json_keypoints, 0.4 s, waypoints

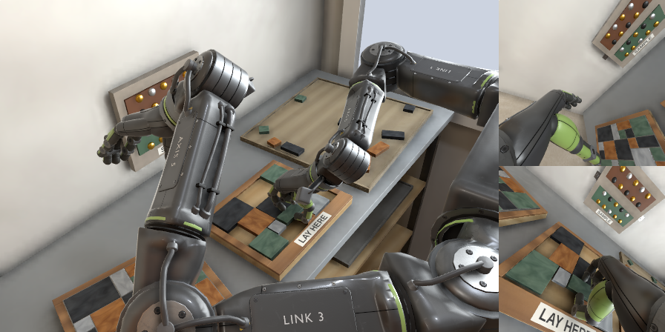R 403 9 28, 3 2 -100, 100 -8 3, 14, tips 17 27 107, 17 66 108, 6 45 62, -10 43 56, -22 42 51. L 513 260 274, 14 30 -94, -99 0 -15, 96, tips 15 12 123, 21 -106 124, 4 -106 125, -13 -107 122, -28 -104 102. Base. Camera 45 570 701, 50 -60 -63, -80 -60 -5
{"right": {"points": [399.1, 7.5, 147.6, 385.9, 10.7, 27.2, 419.7, 8.1, 28.2], "thumb": [17.2, 26.7, 106.7], "index": [17.5, 65.7, 108.2], "middle": [6.5, 45.3, 62.5], "ring": [-10.0, 43.0, 55.8], "little": [-21.9, 41.7, 50.6]}, "left": {"points": [496.2, 224.4, 387.6, 455.9, 260.1, 265.7, 570.6, 260.3, 283.0], "thumb": [15.1, 12.0, 123.1], "index": [21.1, -105.6, 124.2], "middle": [4.0, -106.2, 125.3], "ring": [-12.5, -106.9, 121.5], "little": [-28.1, -104.4, 102.2]}, "base": [0.0, 0.0, 0.000]}

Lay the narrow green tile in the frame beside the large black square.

{"right": {"points": [399.2, 8.3, 148.1, 386.3, 10.5, 27.6, 419.3, 7.9, 28.6], "thumb": [17.2, 25.7, 106.8], "index": [17.5, 66.7, 108.2], "middle": [6.5, 45.0, 62.7], "ring": [-10.3, 42.4, 56.0], "little": [-21.5, 41.8, 50.5]}, "left": {"points": [496.3, 225.0, 387.8, 455.8, 260.2, 265.8, 570.5, 260.5, 283.0]}, "base": [0.1, 0.1, 0.000]}
